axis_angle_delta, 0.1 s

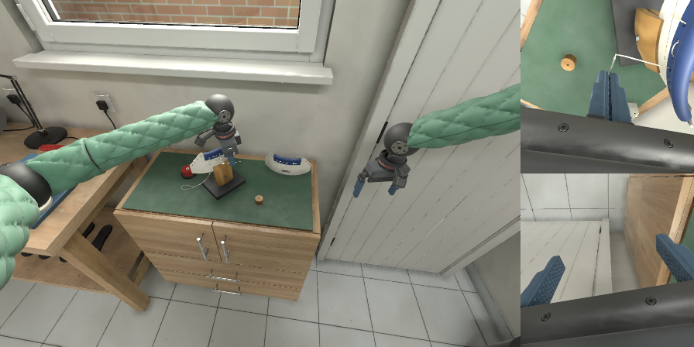R 589 -420 166, 0 0 -100, 0 100 0, 110. L 755 41 187, 4 -8 -100, 97 24 2, 0. Base. Camera 146 -10 724, 71 -6 -70, -9 -100 0

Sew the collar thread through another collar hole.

right position: 0.0 0.0 0.0
left position: 0.2 -0.1 0.1; rotation: -0.05 -0.07 1.00 21.0; gripper: 0.0
